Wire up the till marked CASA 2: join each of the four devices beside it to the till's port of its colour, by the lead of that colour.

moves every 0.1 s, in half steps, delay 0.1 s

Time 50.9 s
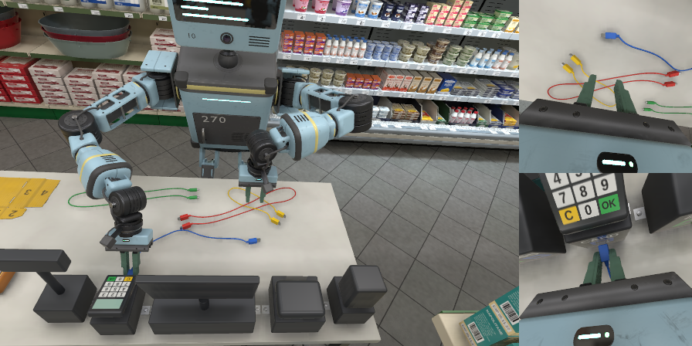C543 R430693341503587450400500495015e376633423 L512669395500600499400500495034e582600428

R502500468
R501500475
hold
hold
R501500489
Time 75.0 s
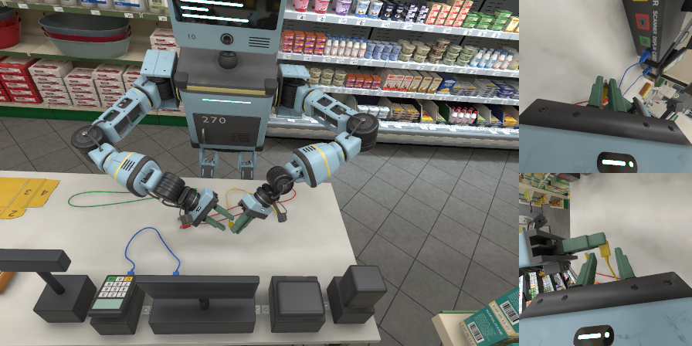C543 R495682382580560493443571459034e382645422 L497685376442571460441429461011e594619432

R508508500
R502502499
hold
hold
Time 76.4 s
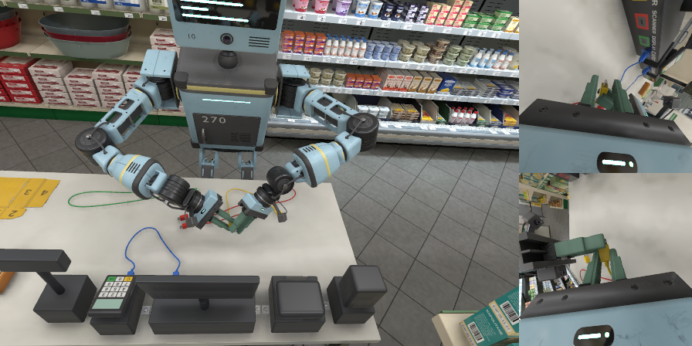C543 R498684382580560493443571459017e385646421 L497685376441570461441429461033e594619432

hold
hold
L510490506500500500492
L530472517e527476523
R498500494497504505500 L541464522502506493506e527456528
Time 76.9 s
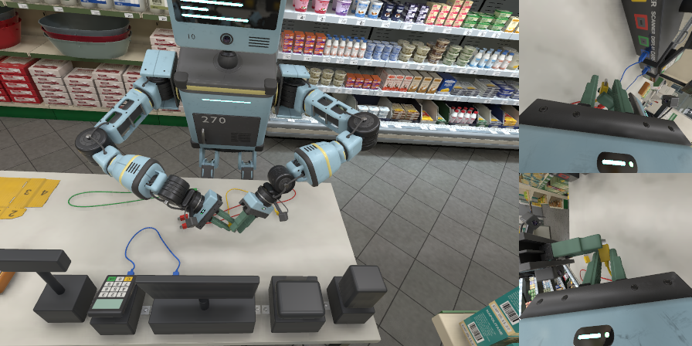C543 R497684381580560493443571459017e385646421 L499683377441571460441429461026e595618433

R497502482492512517500 L538472518508512483500e511448518
R496504470488518524500 L532480512511516478506
R493508467489522528500 L532490510514520475500
R494502464487524529500 L533486507515522473500
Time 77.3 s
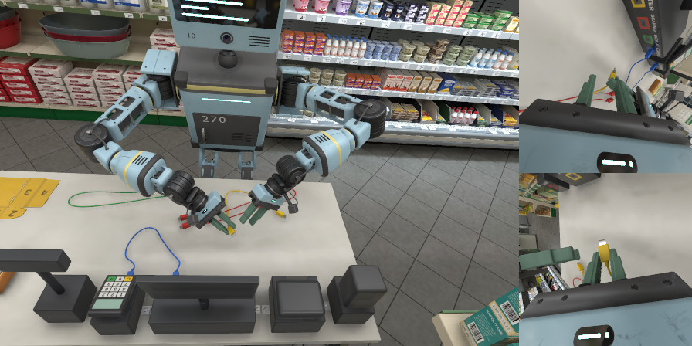C543 R497685377570569482430561461017e387641419 L507677380447579470429439463034e599609437

R495504466487522529500 L534488511515522473500
R495504466489522528500 L536488511513520471500
R495502466489522528500 L538488510510520470500
R495502466492522529500 L538488508510520470500
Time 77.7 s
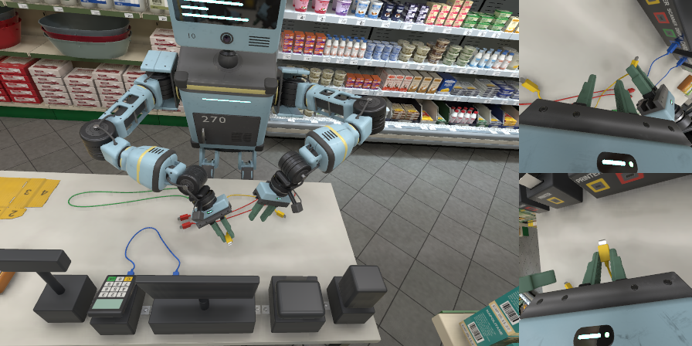C543 R496686370550579465414541470017e395634415 L515675382462591486413459471034e597605436

R495504468494522531500 L538488510508520471500e479472491
R497504468494520531500 L538490510506520469500e478470494
R497504468494520531500 L540488508506520469500e480472495
R498506469496520530500 L538492508506520471500
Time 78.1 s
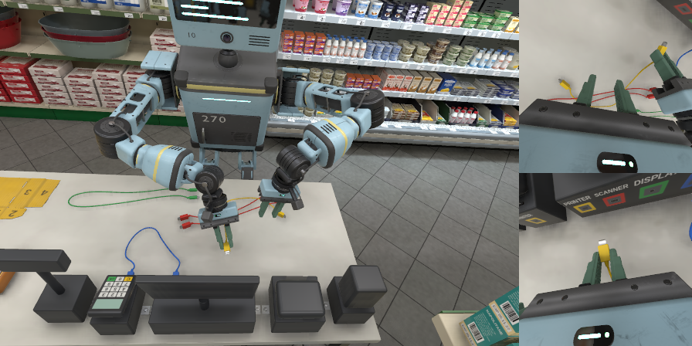C543 R495687362524586455403518483017e407628412 L524672384483598495403482483034e593600435

R498500471495518526500 L533488507505518474500
R498502480495514520500 L524494506505512480500
R499502490 L511496503503506489500
R499500496499502504500
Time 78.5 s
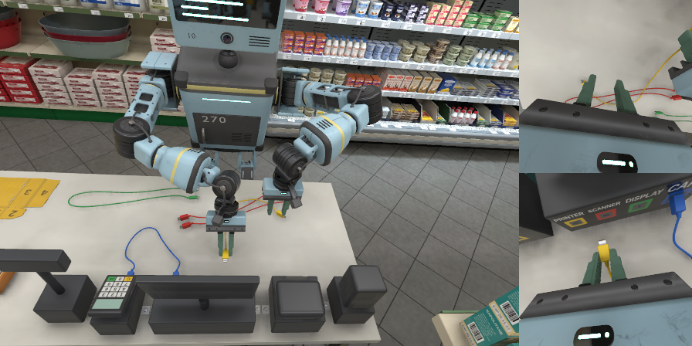C543 R494687357504587450400501494017e420626411 L530670385499600500400499494034e589596434

L500500500
hold
hold
hold
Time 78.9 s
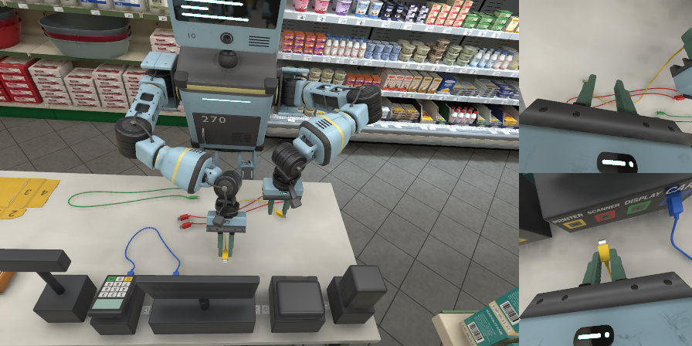C543 R494687356502587450400500495017e422626411 L530670385500600500400500495034e589596434

R528514488e536504502
R556526476502500499500
R562528468
R550524465
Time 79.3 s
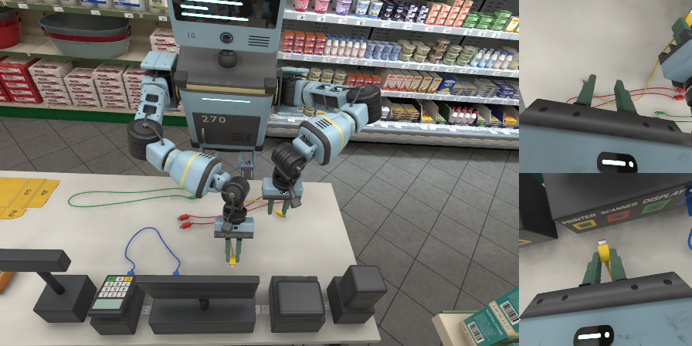C543 R502691353502587451400500495017e429627412 L530670386500600500400500494034e589596434

R527514472500502500500
R509504481
R501498487
hold
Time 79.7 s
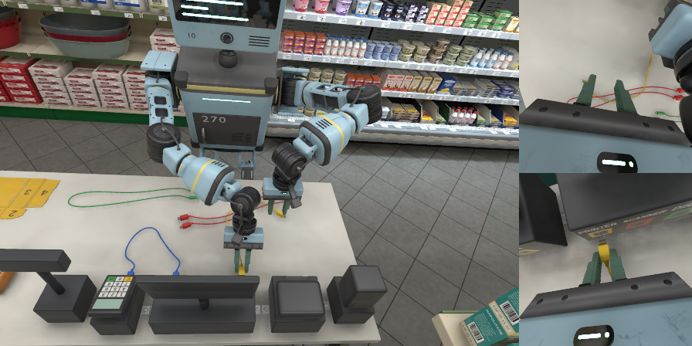C543 R507693347502587451400500496017e441631414 L530670385500600500400500494034e589596434

R499500498
hold
hold
R501500496
R500500492
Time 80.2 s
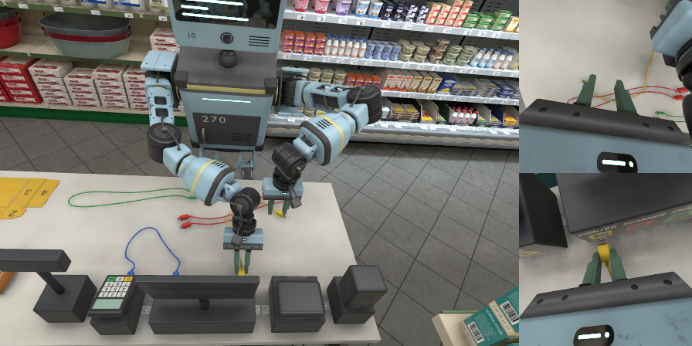C543 R507693347502587451400500495017e441631414 L530670385500600500400500494034e589596434

R501500489
R503500487
R502500485
R501502481
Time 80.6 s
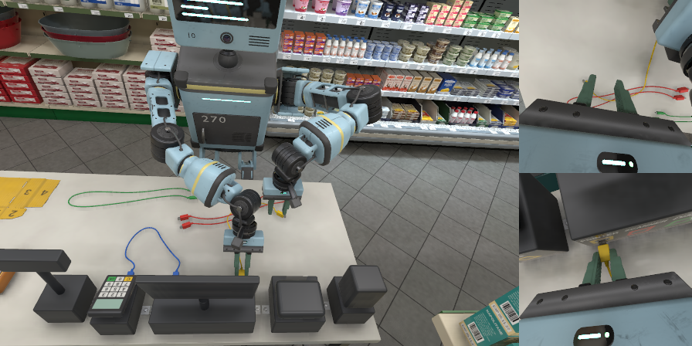C543 R507693344502587451400500496017e444632415 L530670386500600500400500494034e589596434

R500502484499498498500
hold
hold
R500502479
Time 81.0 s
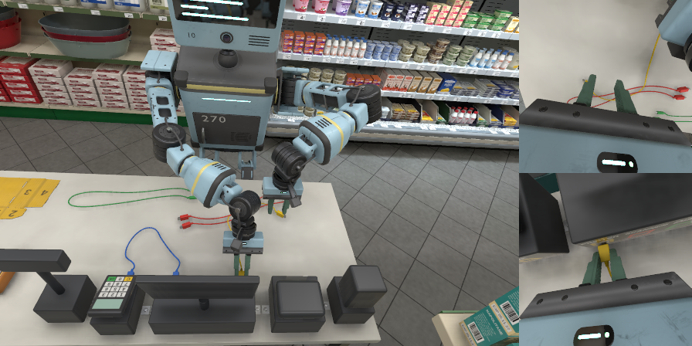C543 R507693344503587452400500495017e445632416 L530670386500600500400500494034e589596434

R502502470
R502500477
hold
hold
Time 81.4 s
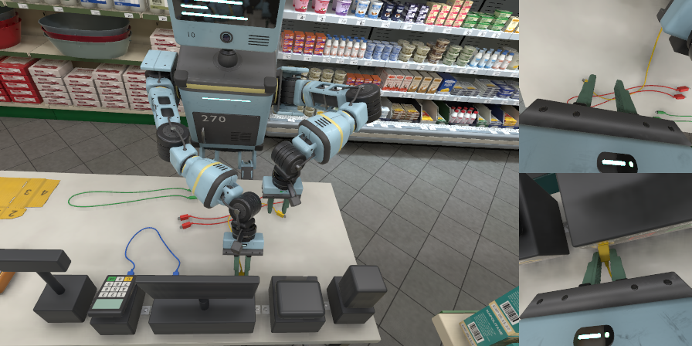C543 R507693343502588452400500495017e448633417 L530670386500600500400500494034e589596434

R499500490
R500500500
R499500502
hold
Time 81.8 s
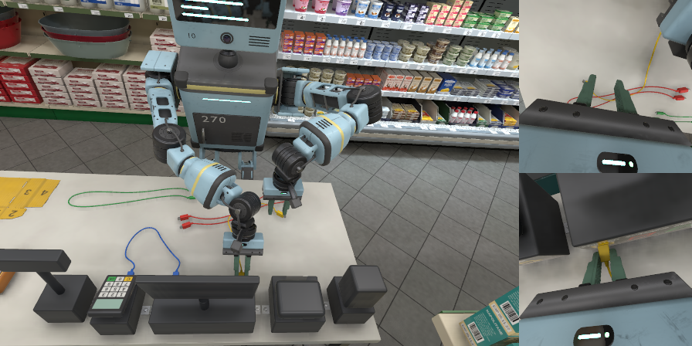C543 R507693343503587451400500495017e445632415 L530670385500600500400500494034e589596434

R501498502
hold
R501498502500500500517
hold
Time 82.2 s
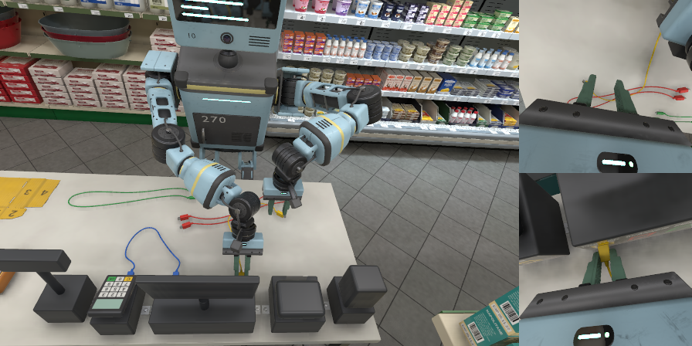C543 R507693343503587451400500495018e444632415 L530670385500600500400500494034e589596434

hold
hold
R499498502
R499480513
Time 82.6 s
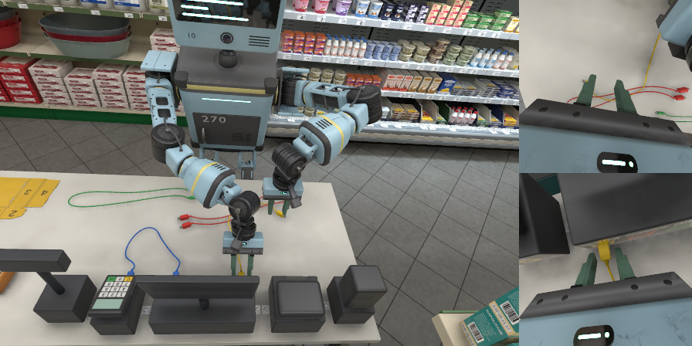C543 R507693343503587451400500495034e444632415 L530670385500600500400500494034e589596434

R499460525e476466488
R499450540
R498450552
R497454563
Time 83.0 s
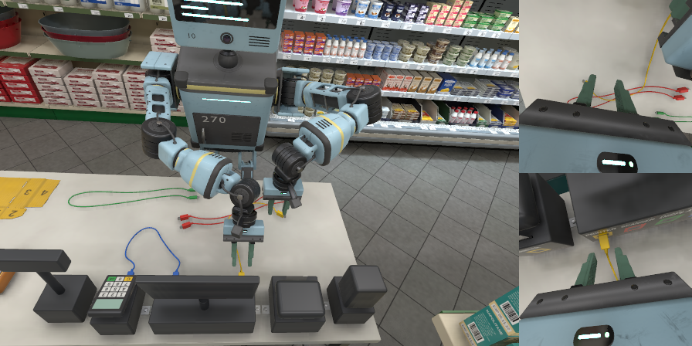C543 R507684350503587451400500495034e439626413 L530670386500600500400500494034e589596434

R496460568
R497468563
R498476551e485476498
R501486533
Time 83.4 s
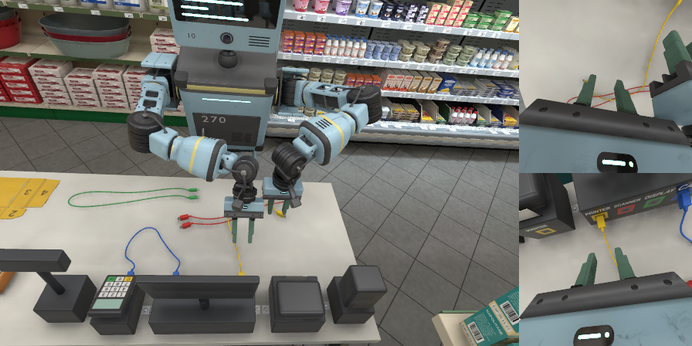C543 R505677363502587451400500496034e431620412 L530670386499600500400499495034e589596434

R508488523
R510490514
R511490509495494497500
hold
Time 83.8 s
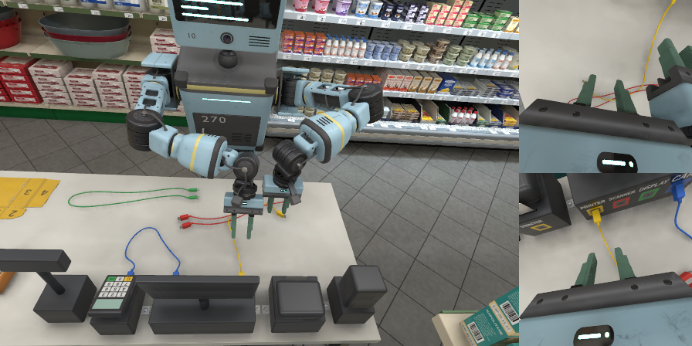C543 R505676366500588453400499498034e431619412 L530669386498600497400498497034e590595435

hold
B500502500
R510490507 B500508501
B500516501
B500523500
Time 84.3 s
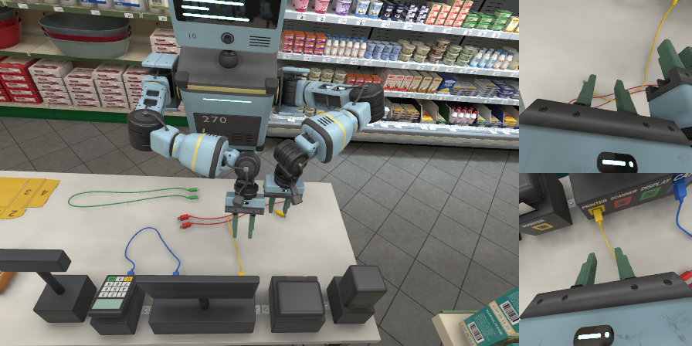C543 R506676366500588453400499498034e432619412 L531669386498600497400498497034e592595435

B500528500
B500531500
B499530500
B499526500
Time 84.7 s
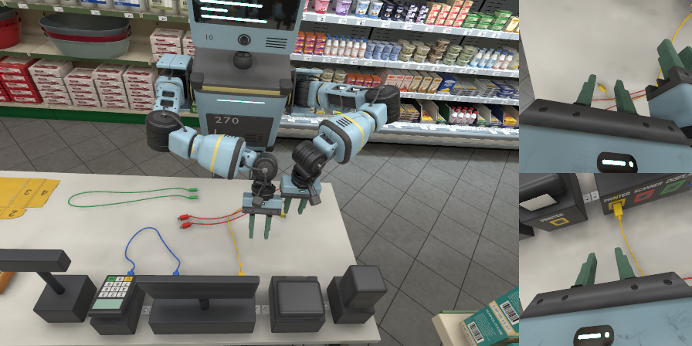C543 R519676366500588453400499498034e444619412 L544669387498600497400498497034e603595436

B499520500
B500512500
hold
hold
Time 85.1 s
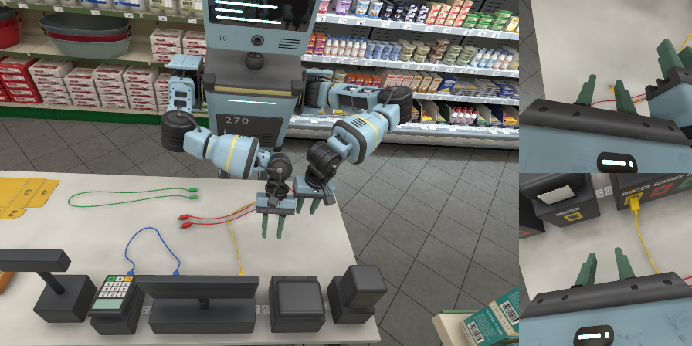C543 R528676367500588453400499498034e453619413 L553669387498600497400497497034e612595436

hold
hold
hold
hold
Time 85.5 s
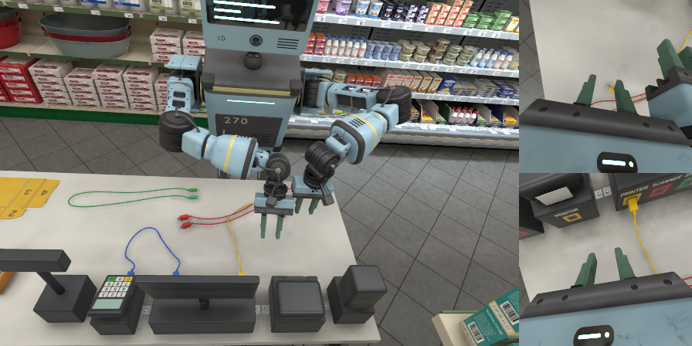C543 R527676367500588453400499498034e453619413 L552669387498600497400498497034e612595436

hold
R511490509495492497500 L506508498505494496500
R517496522499482498500 L520504505501488502500
R523502537506470498500 L534500511494480510500
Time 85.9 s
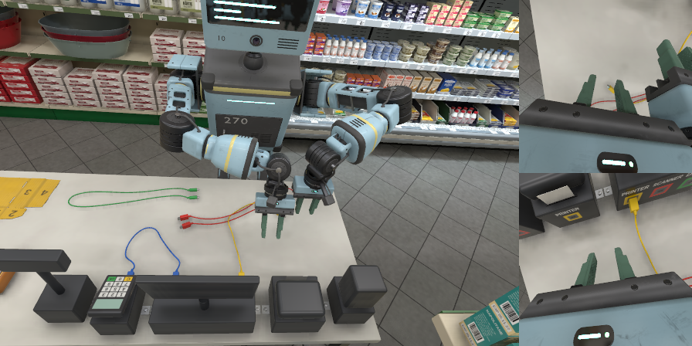C543 R527676367500588453400499497034e453619413 L552669387497600496400497496034e613595436

R523506545508466500500 L546496514490476515500
R520514540511466501500 L543488519485476521500
R520516540513466501500 L543486521483478521500
R518516543515468502500 L543486521483478521500
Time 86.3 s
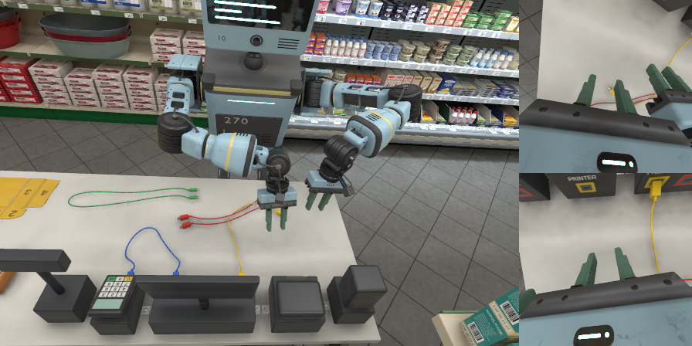C543 R532678377510592462404499473034e451620413 L561667391485598485403483481034e625598447

R518516543516470504500 L541486520481480520500
R520516542516470504500e509506502 L541486520481480520500e554526580
R520516542514470504500e511504501 L541488520481478520500
R518516543512470507500 L540488518480478518500
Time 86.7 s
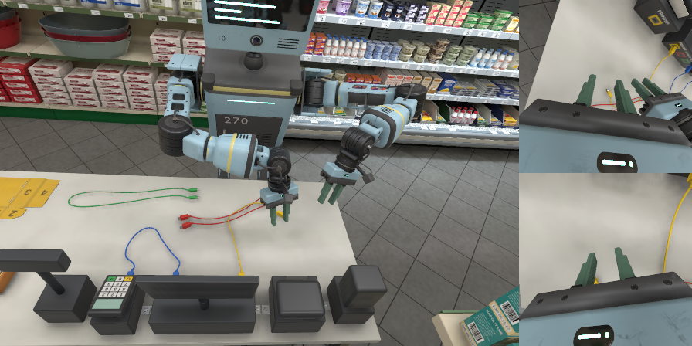C543 R536681386514596475413500451034e452622413 L571664395474591468411465470034e639604464

R519516545513468509500 L540490518482478516500
R518514543513468509500 L540486518479476514500
R518516543511470509500 L538488518479476514500
R516516543511470509500 L538488518481476514500
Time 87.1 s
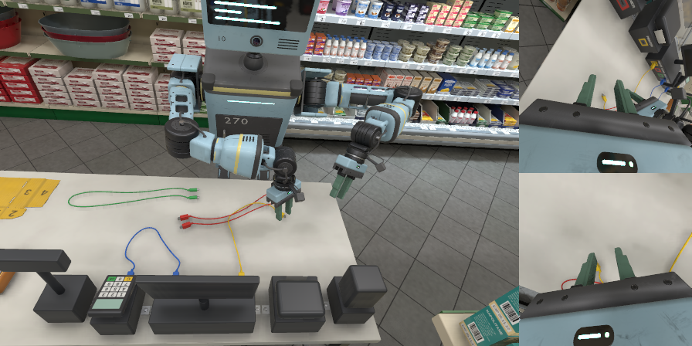C543 R540685396513598488427501432034e456624413 L579661399471581449423449462034e647613482

R518516543511470511500 L538486518479476514500
R518516541511470511500 L538488516479476514500
R515514539509474510500 L535490515483480513500
R513510532508478506500 L530492512486482510500
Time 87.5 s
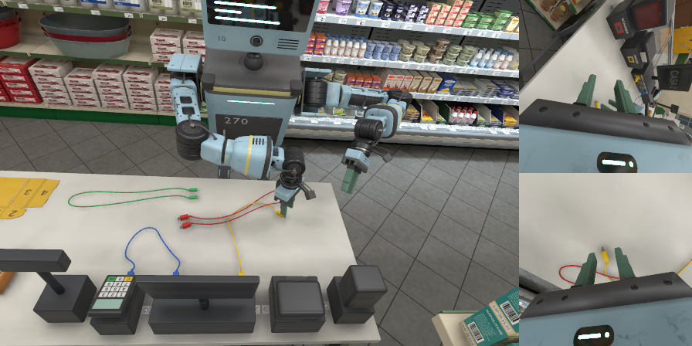C543 R544688405506600498444502417034e463627415 L588659403473569433436435459034e650625499

R507506519505486505500 L519494509490488507500
R502504508502494501500e507494502
R501502502 L502500499
R500500500500500500500
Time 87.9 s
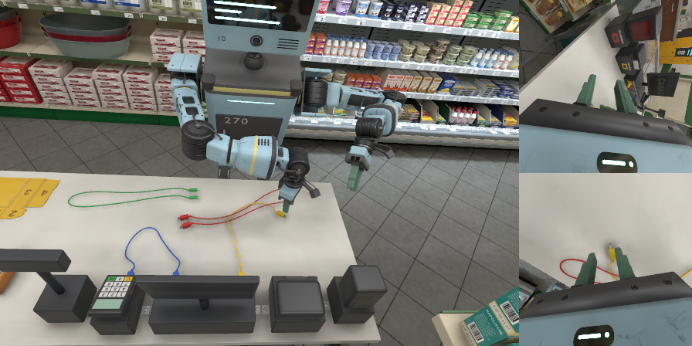C543 R545690409504600501451503413034e466627416 L591657404475564427442430459034e650630508

R500500500
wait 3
L498500501
hold
L498500501
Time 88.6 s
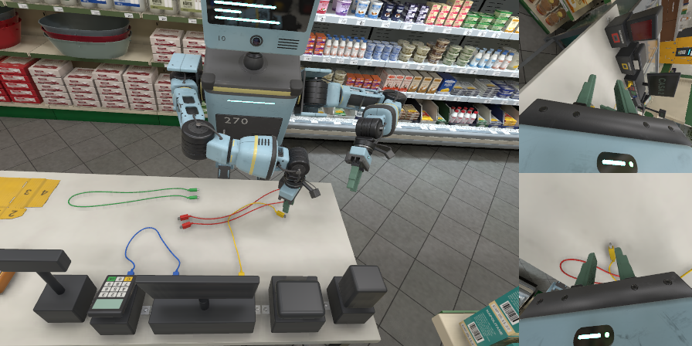C543 R545690409503600501451503413034e467627416 L591657404475564427442430459034e650630507

hold
hold
hold
R494524493499500502500
R489548489
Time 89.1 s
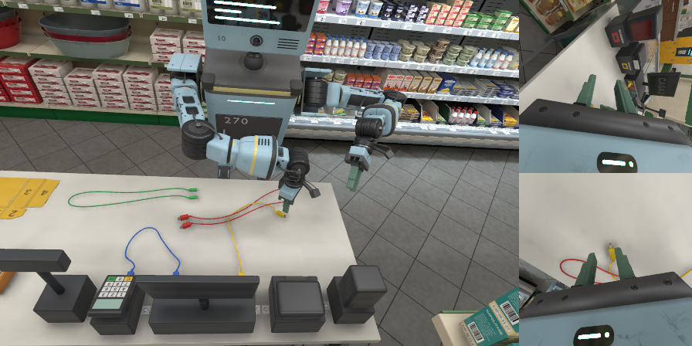C543 R545690408503600501451502413034e467627416 L591657404475564427442430459034e650630507

R492554492499500502500 L500500500
R495544495
R500528500
R500514500
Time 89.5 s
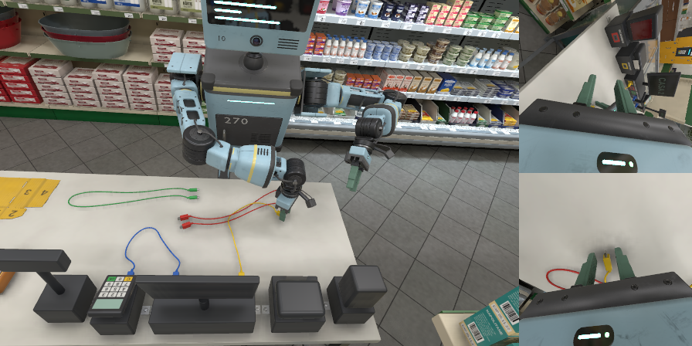C543 R543700407502600500451501413034e467632416 L591657404475564427442430458034e650630507

hold
hold
R500500500500500500466
hold
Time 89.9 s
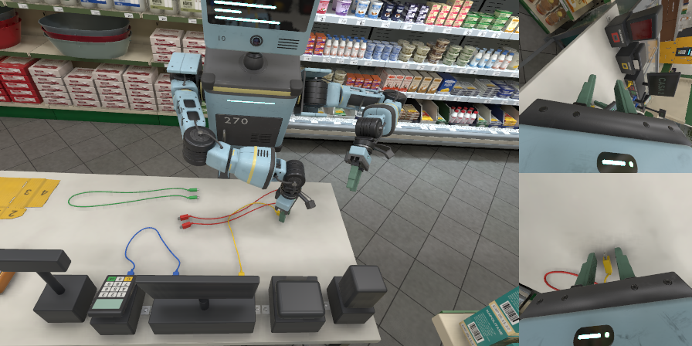C543 R543701407502600500451501413034e467633417 L591657404475564427442430459034e650630507

hold
hold
hold
hold
R499470496
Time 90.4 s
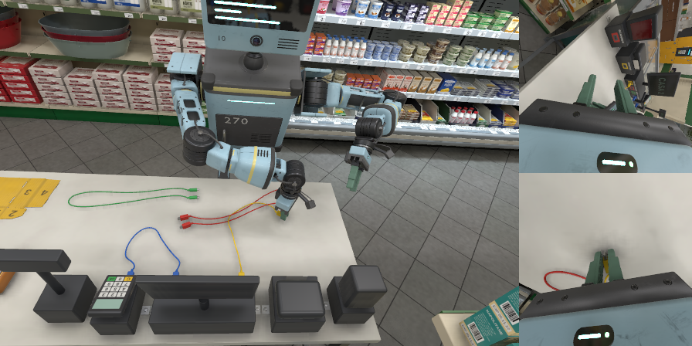C543 R543701407502600500451501413011e467633417 L591657404475564427442430458034e650630507

R497444490502502499500 L496502499
R493442483509506493500 L469510492
R492456477516512489500e471486492 L440522486
R489466470520516484500 L426526479
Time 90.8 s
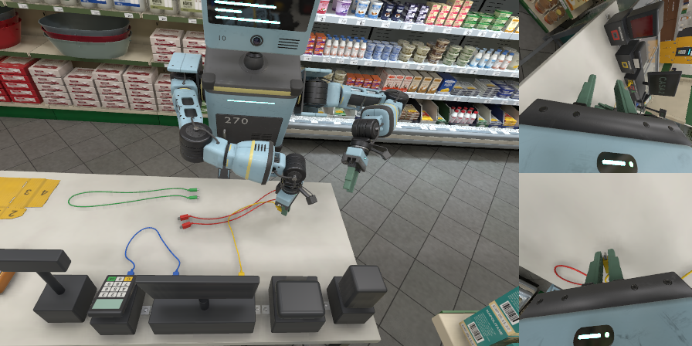C543 R542691405505600504449506414011e465630416 L586659403475564427442430459034e650628505

R488474466524518481500 L425526477
R488480464526518480500 L425528477
R487484462526518480500 L424528480498498501500
R487488462526518480500 L422526482
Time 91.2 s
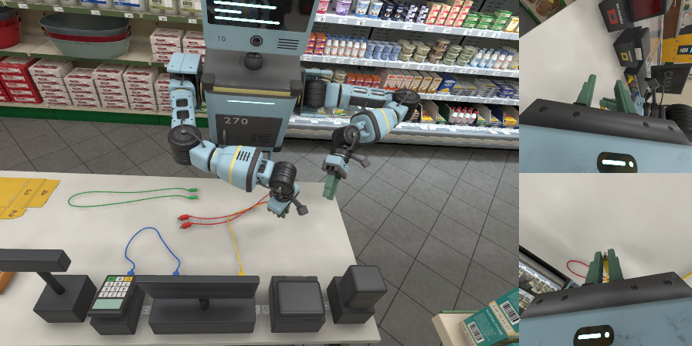C543 R540686397520596520440528425011e458631414 L570665399475564427442430459034e648618484

R487490462523518479500 L423526484
R487494460521518478500 L422526482499500498500
R487498462520518476500 L424526482
R487500462520520476500 L424526480
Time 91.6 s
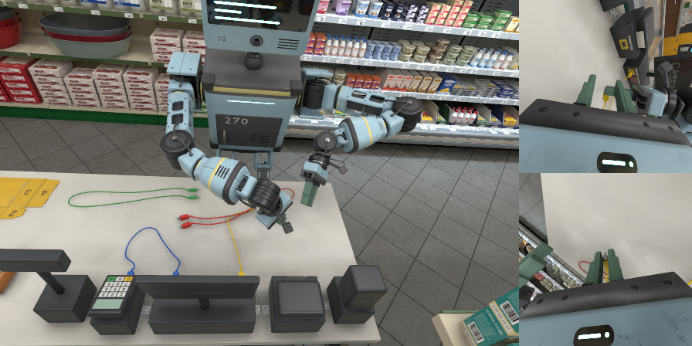C543 R537684388538586532437550440011e453636414 L552671395476563426441430459034e639615460

R489500461518520476500 L426526481498500501500e438534420
R488502466517516479500 L429526483e441546431
R490502472515514481500 L437524484e448546446
R495502483511510489500 L460514490e464536468
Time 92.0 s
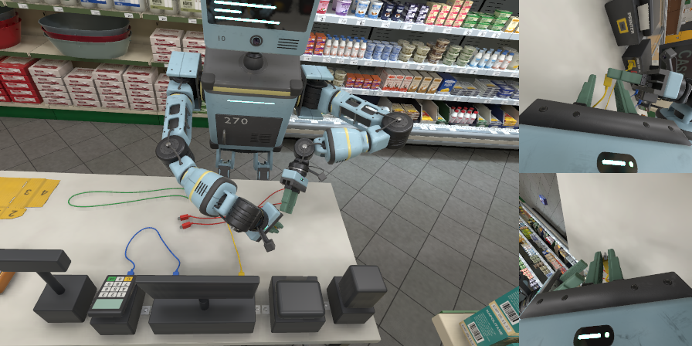C543 R535684381557573537441568457011e449642414 L536677391476563426442430460034e626621442

R498500492503504495500 L484504496e489522491
Le500512500
R502500499500500500500
hold
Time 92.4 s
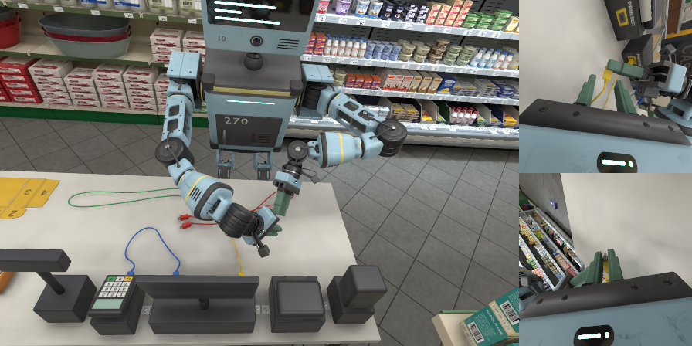C543 R534684379561570537442571461011e448645415 L532678390476562426442429460034e622627438

hold
L489514484499502498500
L479526469497502497500
L479530462
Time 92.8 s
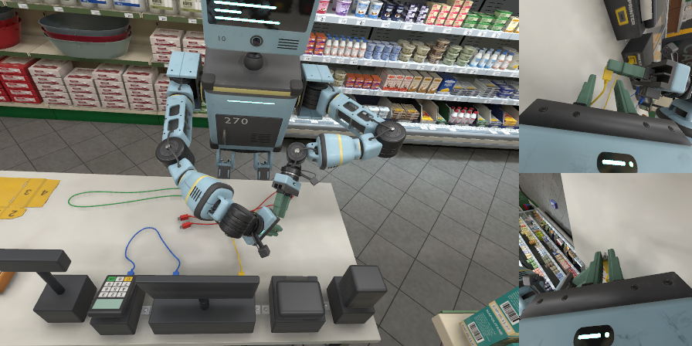C543 R534684379561570538442571461011e448644415 L531680388475562426441430461034e621627437

L485526469
L493516481
L498506492
L499502496
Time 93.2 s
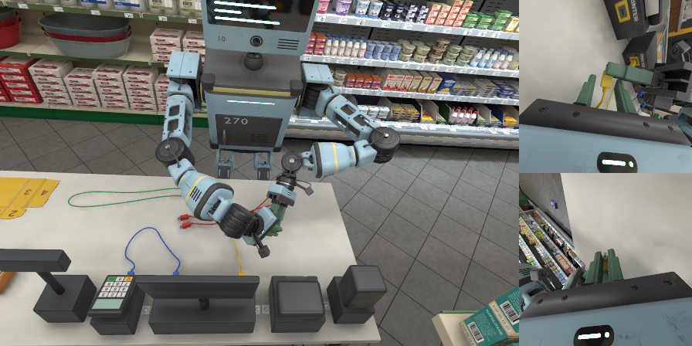C543 R534684379561570538442571461011e448644415 L528684382476562425440430461034e616631434

hold
hold
L501500502500500500466
Le498492499
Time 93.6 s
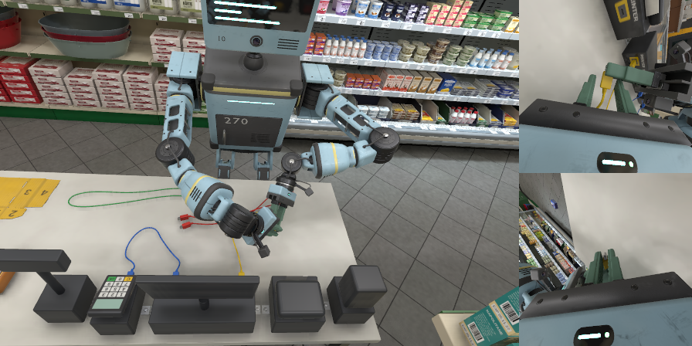C543 R534684379561570538442571461011e448644415 L528685382476562425440430461034e616631434

hold
hold
hold
hold
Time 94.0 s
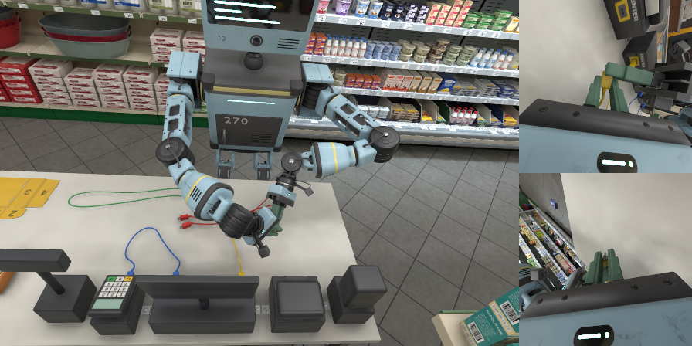C543 R534684379561570538442572461011e449644415 L528685382476562425440430461017e616630433

R498498501500500500523
hold
hold
hold
R497498497500500500492
